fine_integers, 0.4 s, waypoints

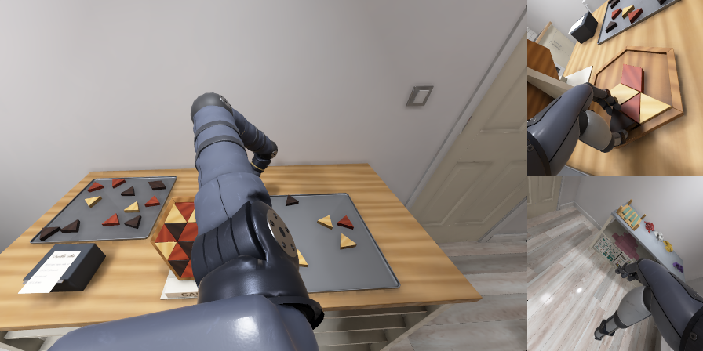R 598 -216 421, 0 0 -100, 100 0 0, 96, tips 15 -12 123, 21 106 124, 4 106 125, -13 107 122, -28 104 102. L 92 691 43, 0 0 -100, 94 35 0, 35, tips 15 -22 124, 24 -73 125, 5 -72 125, -10 -43 56, -22 -42 51. Base. Head 80 37. Camera 66 86 604, 14 78 -61, 98 -18 0
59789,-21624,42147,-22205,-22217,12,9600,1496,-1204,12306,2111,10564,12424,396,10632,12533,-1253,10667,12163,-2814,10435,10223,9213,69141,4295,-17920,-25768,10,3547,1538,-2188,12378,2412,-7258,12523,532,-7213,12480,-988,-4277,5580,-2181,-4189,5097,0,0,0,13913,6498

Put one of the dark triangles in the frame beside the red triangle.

59779,-21658,42146,-22205,-22217,5,9600,1492,-1200,12307,2112,10562,12425,393,10631,12533,-1256,10666,12164,-2816,10434,10224,9162,69391,4307,-17864,-25681,303,2047,1531,-3088,12211,2305,-6691,12448,582,-6758,12346,-1002,-4220,5603,-2145,-4189,5095,-1,-5,-1,13902,6492
